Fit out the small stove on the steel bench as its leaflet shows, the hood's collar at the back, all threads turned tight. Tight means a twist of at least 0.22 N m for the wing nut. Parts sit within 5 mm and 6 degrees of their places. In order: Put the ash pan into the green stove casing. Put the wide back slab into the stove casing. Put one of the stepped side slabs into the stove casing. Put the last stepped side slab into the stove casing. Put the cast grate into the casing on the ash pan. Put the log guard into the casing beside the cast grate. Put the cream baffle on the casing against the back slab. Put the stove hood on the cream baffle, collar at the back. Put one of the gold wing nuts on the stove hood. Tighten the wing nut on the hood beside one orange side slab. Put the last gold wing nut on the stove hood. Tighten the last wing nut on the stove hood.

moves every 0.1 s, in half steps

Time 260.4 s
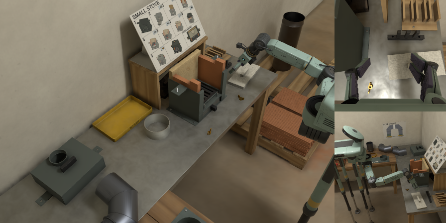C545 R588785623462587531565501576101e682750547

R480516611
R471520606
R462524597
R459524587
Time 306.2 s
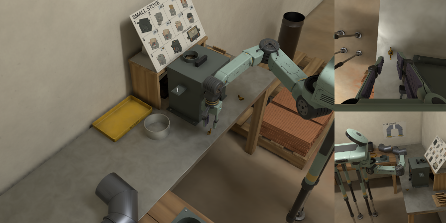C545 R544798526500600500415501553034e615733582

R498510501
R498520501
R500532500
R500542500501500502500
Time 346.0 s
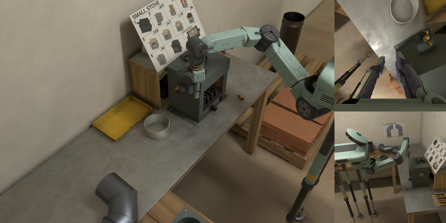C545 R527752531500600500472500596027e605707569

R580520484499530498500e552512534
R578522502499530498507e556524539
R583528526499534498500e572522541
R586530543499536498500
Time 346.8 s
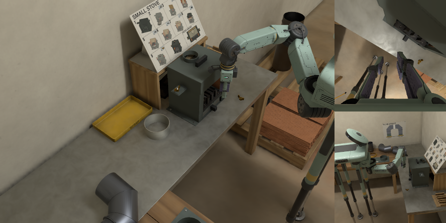C545 R563763546499600500518500598034e641712583

R584526570499528498500
R585526574499528498500
R585526574500528497500
R582526574502528499500
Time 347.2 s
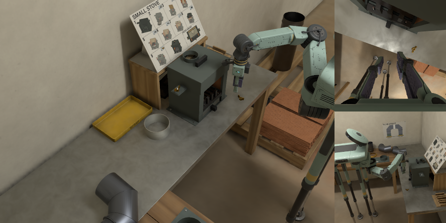C545 R580768561500600500538500592034e665717583

R579534576502528499500
R571538577500528500500
R563548575499528498500
R551556572500530497500e552534486
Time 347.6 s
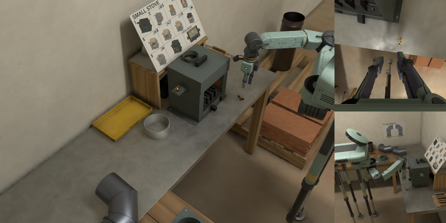C545 R595777577500600499556501583034e684723579

R531564562502528499500e531538495
R512568551502524499500
R494570536502520499500
R483568527502518499500
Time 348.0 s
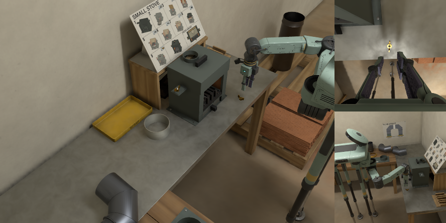C545 R597792586500600499569500572034e687730579

R479554518503512500500
R483534510503508500500
R490516503
hold
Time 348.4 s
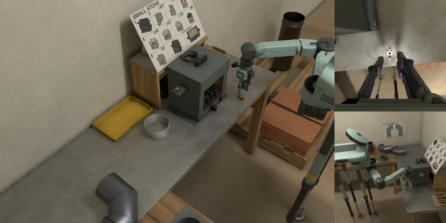C545 R594798588501600500573500568034e683733581

hold
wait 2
R500510500
R499522498
R499534498498500501500
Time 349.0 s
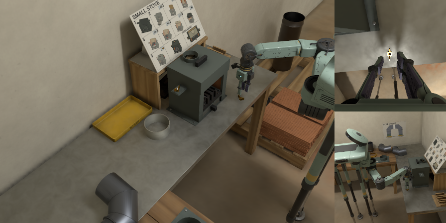C545 R594800588500600500573500568034e683734581

R500542497
R502542499
R500538497
R500530500
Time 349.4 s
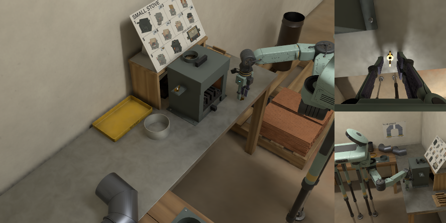C545 R594809588500600500573500568034e683739581

R500524500
hold
hold
R500500500
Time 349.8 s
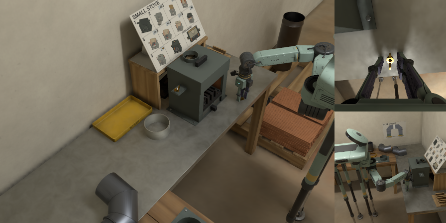C545 R594812588500600500573500568034e683740582

R500500500500500500475
hold
hold
hold
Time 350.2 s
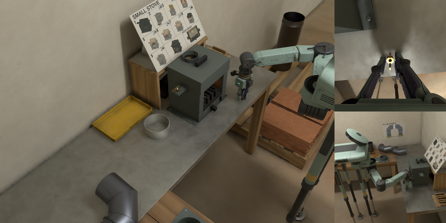C545 R594812588500600500573500568019e683740582

hold
hold
hold
hold
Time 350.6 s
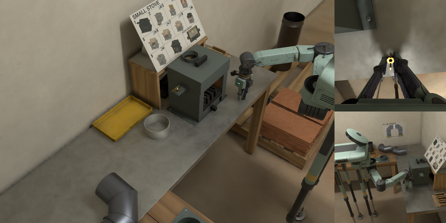C545 R594812588500600500573500568015e683740582

hold
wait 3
R500488500
R500472500
R501450502
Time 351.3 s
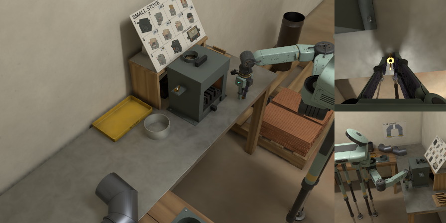C545 R594809588500600500573500568015e683739582

R499438506500498500500
R498444511500492500500
R496460515499484498500
R496464525499476498500
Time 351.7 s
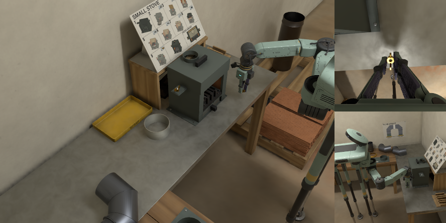C545 R593798590500600500569500572015e683733581

R493462535500466500500
R490452544500454500500
R486444552500446500500
R484436556500440500500
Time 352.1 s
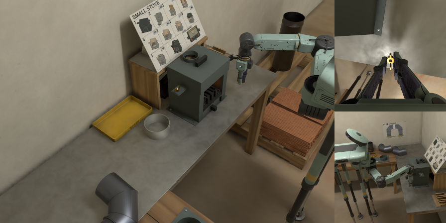C545 R591788599500600499543501590015e680730582

R481434556501436502500
R475432551503434500500
R472430546502432499500
R467432539502432499500
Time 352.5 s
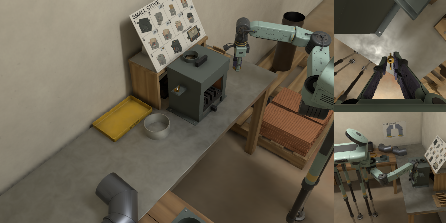C545 R587774610500600500498500600015e672726584

R465434533500432500500e449470505
R462438523501436502500e454458499
R462442516501440502500
R465454506502448499500
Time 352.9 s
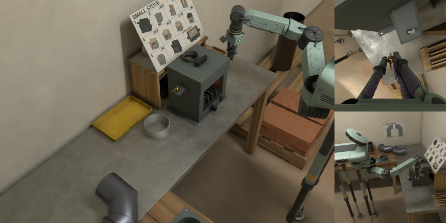C545 R579761615500600500453500588015e662719584

R464464502502452499500
R460470502500448500500
R454472509501442502500
R453478514501442502500
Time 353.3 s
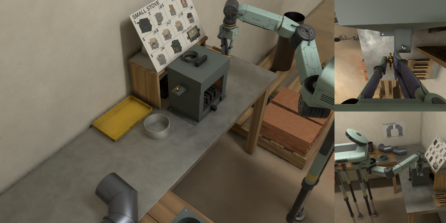C545 R570754616500600500423500564015e652717585

R456482515500448500500
R462486513500456500500
R469490513502464499500
R482494509503476500500
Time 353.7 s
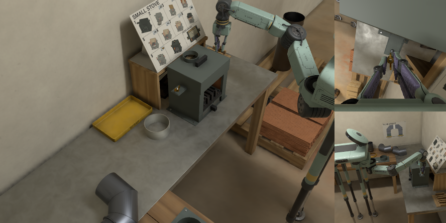C545 R562751619500600500406501535015e641716584

R489496506501486502500
R494498502501492502500
hold
R500500500500500500500
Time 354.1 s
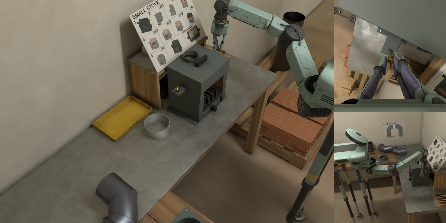C545 R561750620500600501404500528015e640716584

hold
R500500500
R500506493497500500500
R499514486
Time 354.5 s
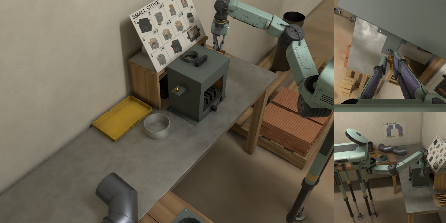C545 R561750619500600500404500528015e640717584

R499516486497500500500
R499516488
R500514493
R499514498
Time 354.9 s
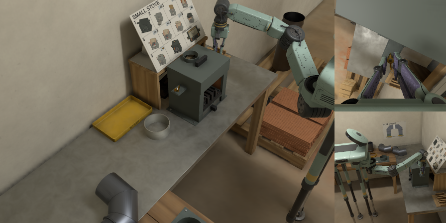C545 R561754617500600499404500528015e641718585

R500512500
R500512500
R500512500
R500516500
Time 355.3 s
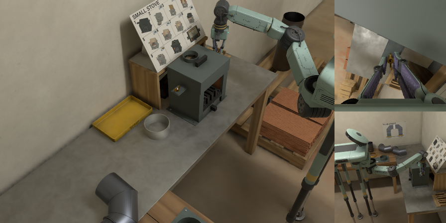C545 R561756617500600499404500528015e641720585

R500514500
R500512500
hold
hold
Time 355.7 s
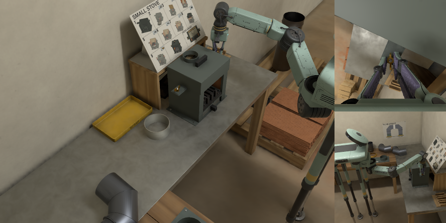C545 R560758617500600499404500528015e642721586

R503500500502524499500
R501500502502554499500
R501500502502584499500
R501500502502608499500
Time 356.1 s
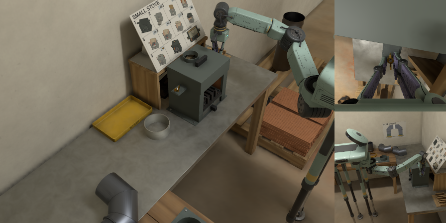C545 R560758617500600499420500559015e642720585

R501500502502620499500
R501500502502626499500
R501500502502622499500
R501500502502622499500
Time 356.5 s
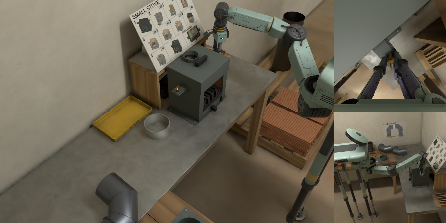C545 R560758616500600500493500600015e643716585

R501500502502626499500
R501500502502624499500
R501500502502624499500
R501500502502624499500
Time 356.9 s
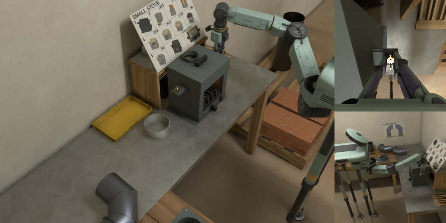C545 R560759616500600500574500568015e643713583

R501500502500622497500
R501500502499626498500
R501500502502624499500
R502500503502622499500e500498500
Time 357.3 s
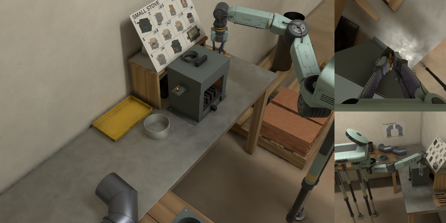C545 R560759617500600500599500486015e643708582

R502500503502624499500
R502500503500624500500e499496498
R503500500500624500500e501504502
R503500500500622500500
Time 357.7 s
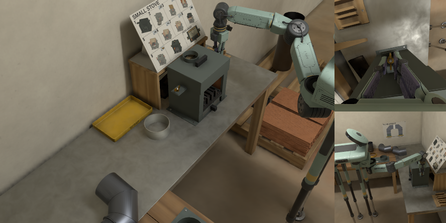C545 R560759617500600500551500414015e643709582

R503500500499598498500
R501500502500574497500
R501500502500538497500
R501500502500514500500
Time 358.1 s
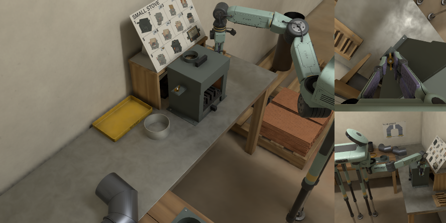C545 R560759617500600500500500400015e642707581

hold
hold
R501500502500500500515
hold
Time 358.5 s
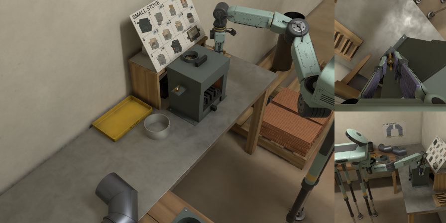C545 R560759617500600500499500400017e642707581

hold
hold
R499496498500496500510
R499482498500476500500
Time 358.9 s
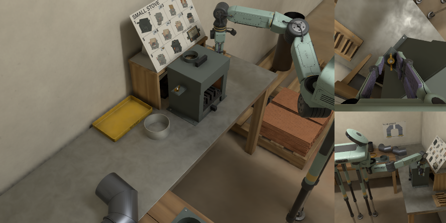C545 R560758617500600500500500400034e642707581

R500468500500450500500
R500466500500418500500
R500474500500394500500
R499488498500382500500
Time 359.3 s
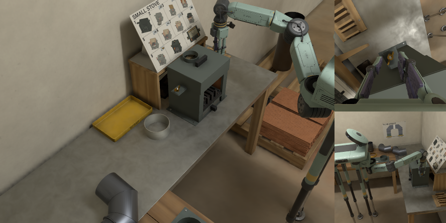C545 R560752617500600500550500414040e641707581

R499496498500378500500
R502500499500382500500
R502500499500380500500
R501500502500382500500
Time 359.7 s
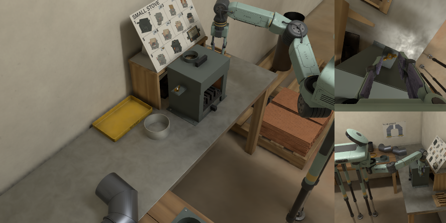C545 R560752617500600500599500483040e641710582

R500500500500382500500
R500500500500382500500
R502500499500382500500
R500500500500382500500
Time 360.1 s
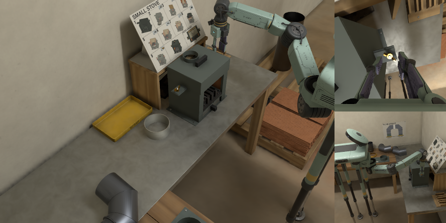C545 R561752617500600500577500564040e641714584

R500500500500380500500
R500500500500378500500
R500502500499380498500
R500502500499378498500
